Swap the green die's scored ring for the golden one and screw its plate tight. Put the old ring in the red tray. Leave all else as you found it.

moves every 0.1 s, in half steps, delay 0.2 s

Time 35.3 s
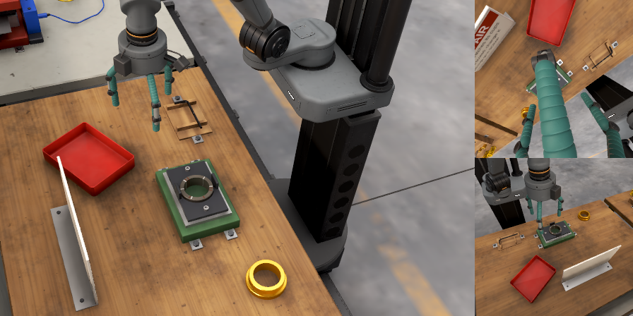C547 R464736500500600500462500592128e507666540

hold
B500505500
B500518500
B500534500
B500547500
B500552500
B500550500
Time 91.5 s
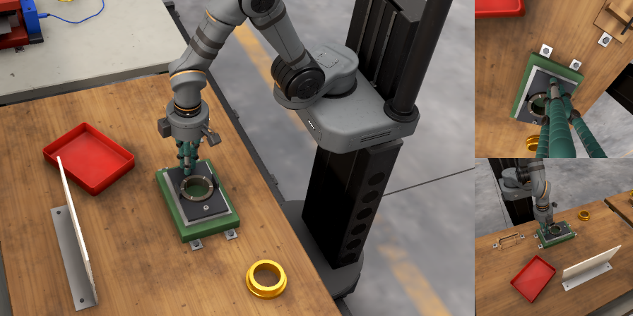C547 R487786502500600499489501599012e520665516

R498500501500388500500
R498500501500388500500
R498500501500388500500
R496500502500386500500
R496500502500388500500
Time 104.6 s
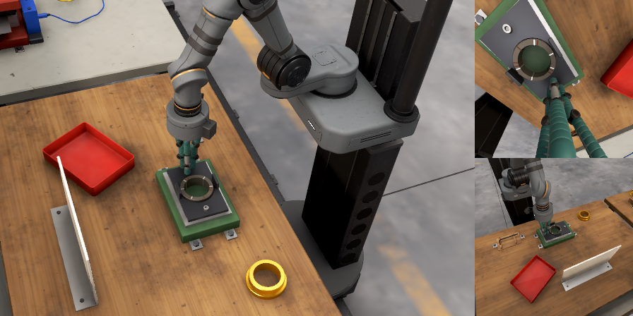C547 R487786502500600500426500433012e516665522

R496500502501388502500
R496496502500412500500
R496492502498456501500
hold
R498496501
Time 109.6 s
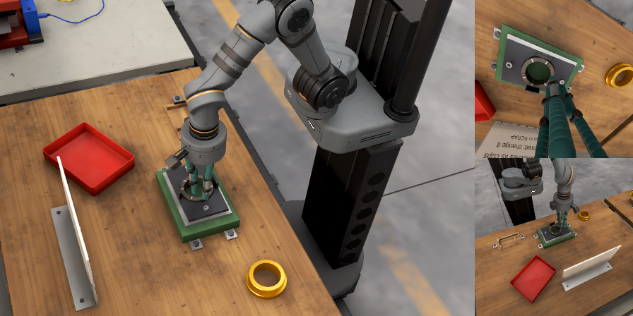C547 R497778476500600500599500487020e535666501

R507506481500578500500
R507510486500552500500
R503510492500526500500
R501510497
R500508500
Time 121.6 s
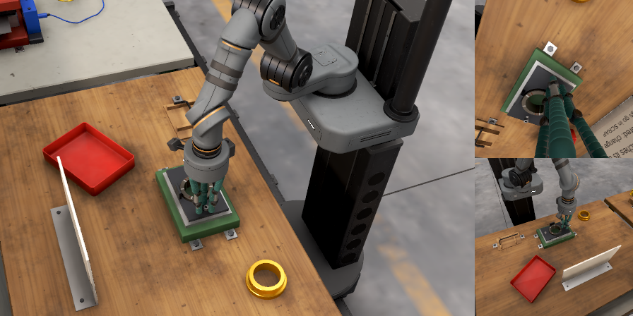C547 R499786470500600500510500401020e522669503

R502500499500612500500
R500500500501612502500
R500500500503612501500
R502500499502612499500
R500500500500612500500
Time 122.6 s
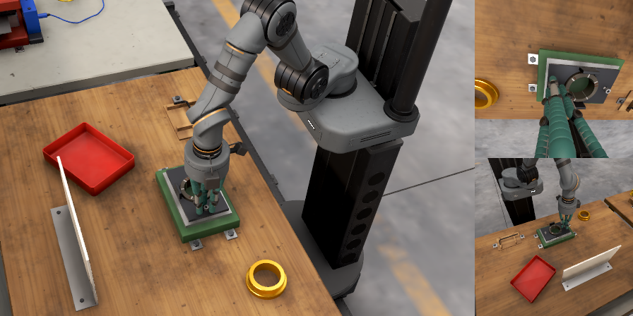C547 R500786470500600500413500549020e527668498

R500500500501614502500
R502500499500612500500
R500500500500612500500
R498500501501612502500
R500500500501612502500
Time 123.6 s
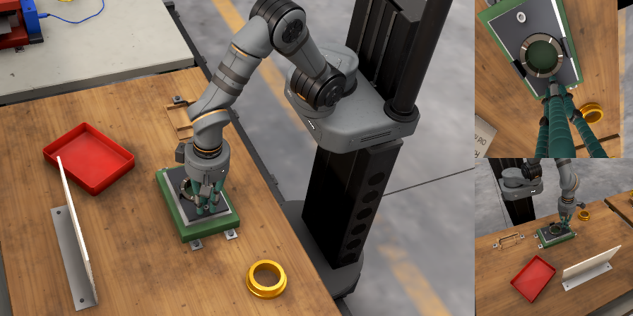C547 R499786470500600500586500551020e531669496

R500500500501566502500
R500500500500524500500
hold
hold
R500500500500500500487
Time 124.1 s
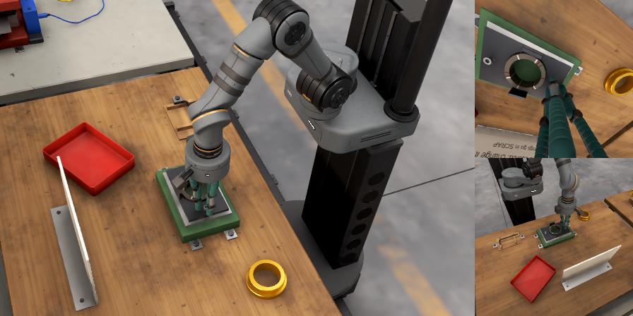C547 R499786470500600499600500502020e533670495

hold
hold
hold
hold
hold
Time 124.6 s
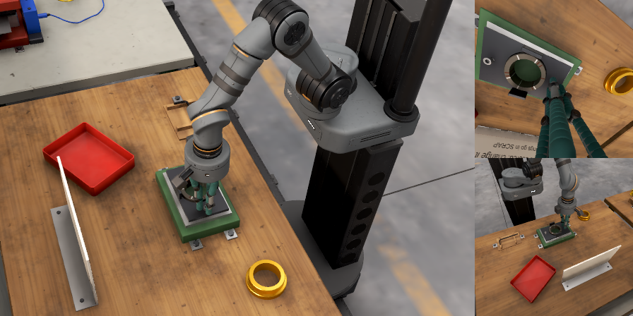C547 R500786470500600499600500502013e532670495

hold
hold
hold
hold
R498500501501492502500
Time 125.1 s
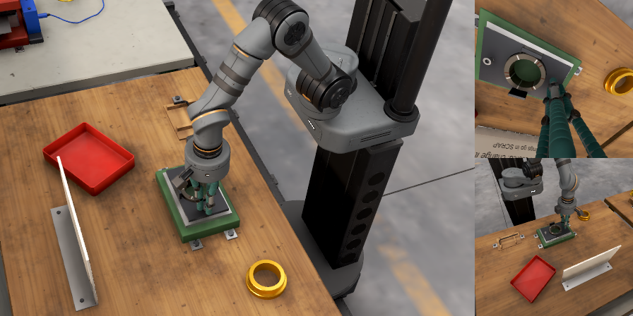C547 R500786470500600499600500502012e532670495

R498500501501452502500
R498498501500412500500
R498498501500392500500
R498498501500386500500
R498498501500386500500
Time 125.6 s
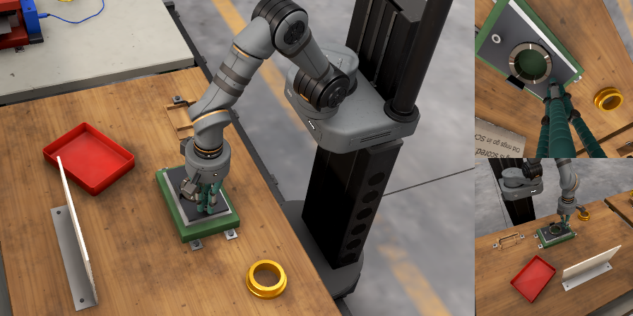C547 R500786470500600500590500544012e532670495

R498500501500386500500
R498498501500386500500
R498498501500386500500
R498500501499386498500
R498500501499386498500
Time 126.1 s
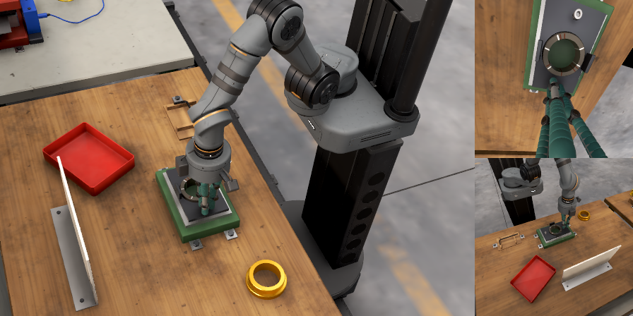C547 R500786470500600500507500600012e530668497

R497500499500386500500
R497500499500386500500e497500503
R497500499500386500500
R497500499500386500500
R496500500500384500500
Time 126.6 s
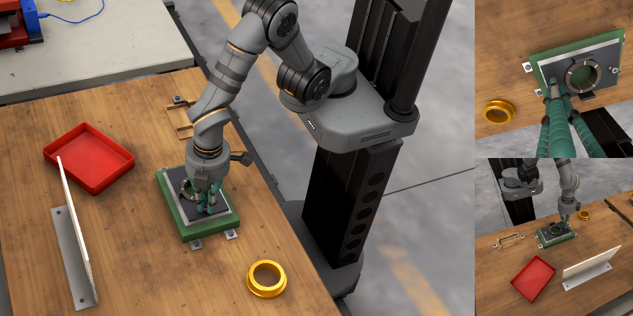C547 R500786470500600500412500548012e527668498

R496500500500386500500
R496500500498386501500
R496500500498386501500
R496500500500386500500
R496500500500386500500
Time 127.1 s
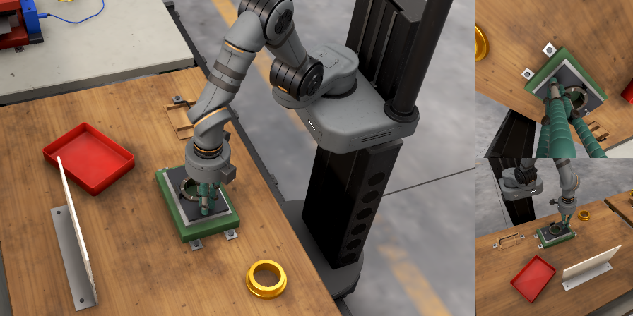C547 R500786470500600500410500457012e525668500

R496500500500386500500
R496500500498384501500
R496500500498386501500
R496500500498402501510
R496500500501478502508
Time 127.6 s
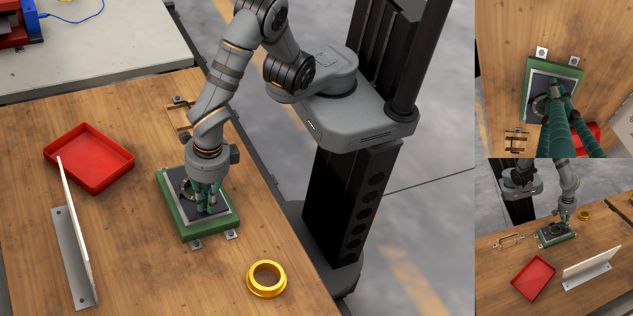C547 R500786470501600500492500400012e523668502

R497500499501562502500
R500500500501604502500
R502500499500612500500
R502500499500614500500e511496486
R500500500500614500500
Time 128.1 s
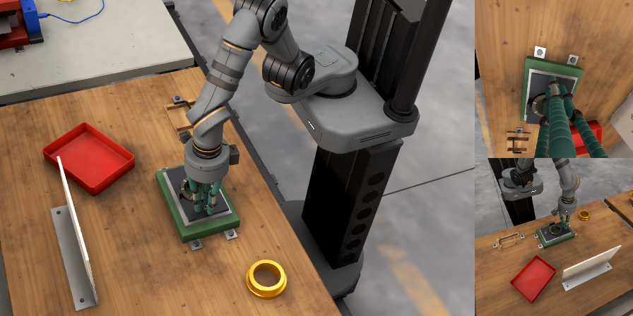C547 R499786470500600500469500405020e523668503

R502500499501612502500
R501500502501612502500
R501500502500612500500
R500500500500614500500
R499500498500612500500
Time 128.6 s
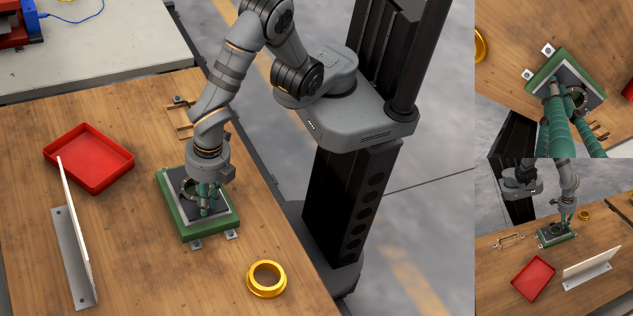C547 R500786471500600500401500489020e526668500

R500500500502614499500
R500500500500612500500
R500500500501612502500
R501500502501612502500
R500500500500614500500
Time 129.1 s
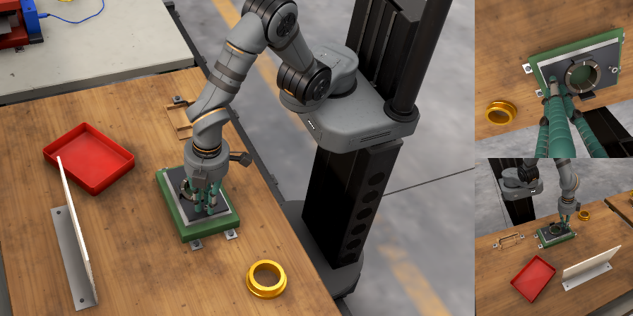C547 R499786470500600500432501574020e527668498

R500500500500614500500
R500500500500612500500
R500500500501612502500
R500500500503612501500
R500500500502614499500
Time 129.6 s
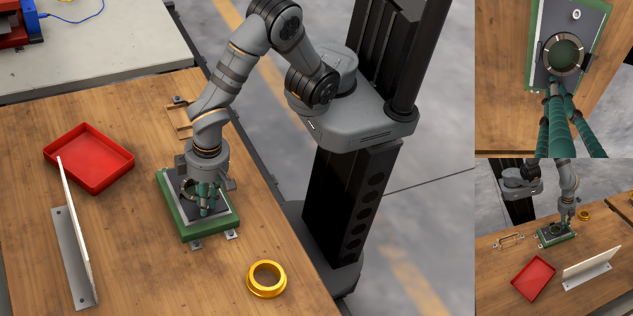C547 R499786470500600500540500592020e530669497

R502500499500614500500
R503500501501612502500
R501500502501604502500
R500500500500566500500
R499500498500524500500
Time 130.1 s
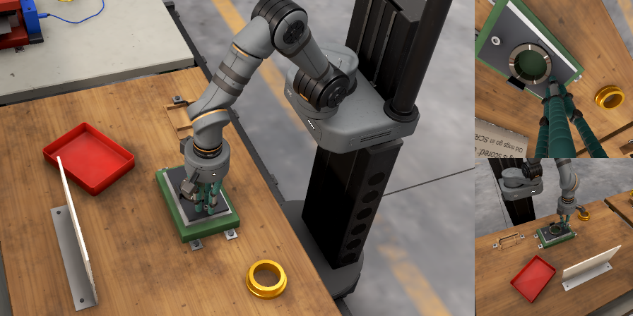C547 R500786471500600500597500522020e532670495

hold
R500500500
R500500500500500500487
hold
hold
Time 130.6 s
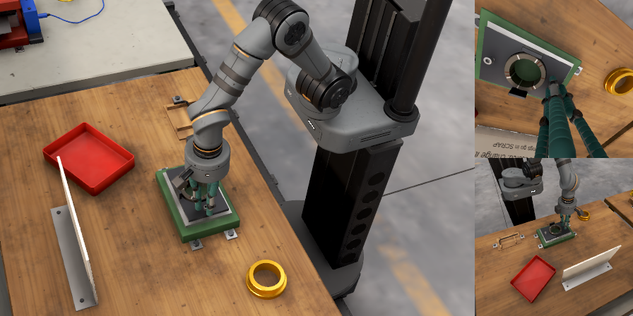C547 R500786470500600500600500503020e533670495

hold
hold
hold
hold
hold
hold
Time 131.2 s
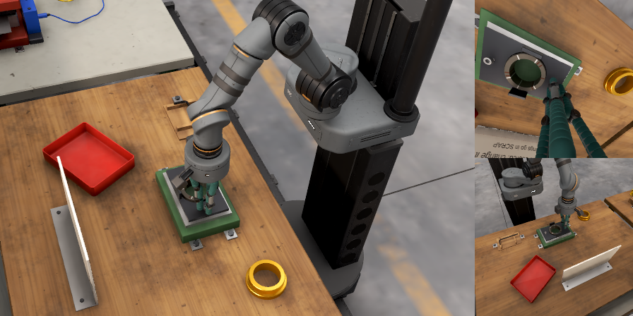C547 R500786470500600500600500502012e532670495

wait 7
R498500501500492500500
R498500501500454500500
R498500501500412500500
R498498501500390500500
R498498501500388500500
R498500501498386501500
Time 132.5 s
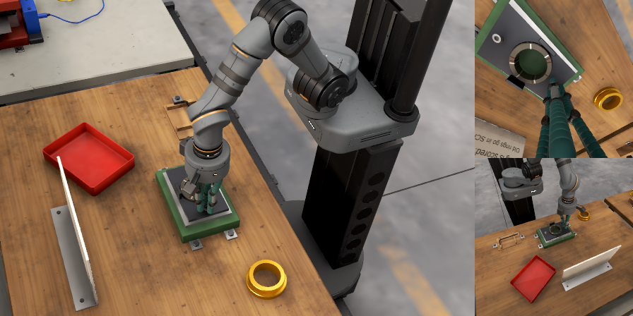C547 R500786470500600500585500553012e531669496

R498500501498386501500
R498500501500386500500
R498500501502386499500
R496500502500386500500
R496500502499386498500
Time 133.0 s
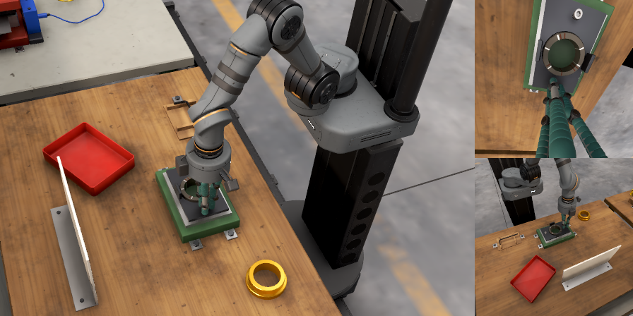C547 R500786470500600500496500600012e529668497

R496500502500388500500e495500502
R496500500500388500500
R497500499500386500500
R496500500500386500500
R496500500500386500500
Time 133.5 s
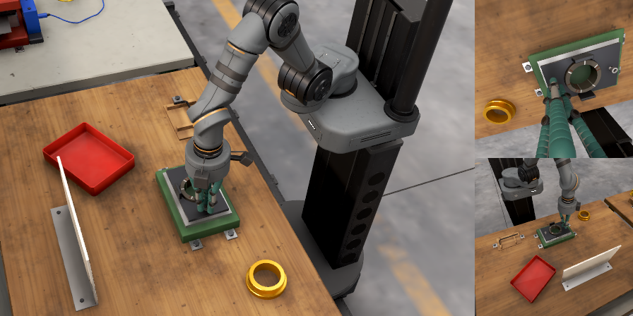C547 R500786470500600500417500556012e527668498

R496500500500386500500
R496500500498388501500
R496500500498388501500
R496500500500384500500
R496500500501386502500
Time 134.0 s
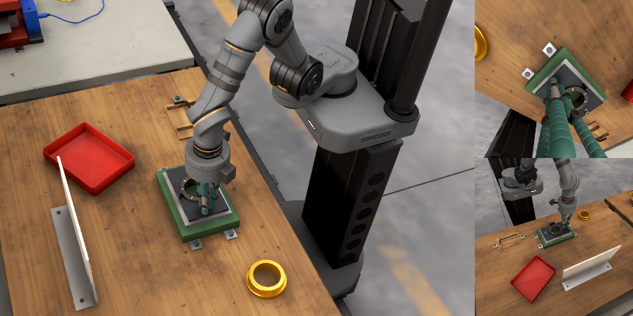C547 R500786470501600500410500457012e525668500

R496500500498386501500
R496500500498386501500
R496500500500386500500
R496500500501402502510
R496500500501480502508
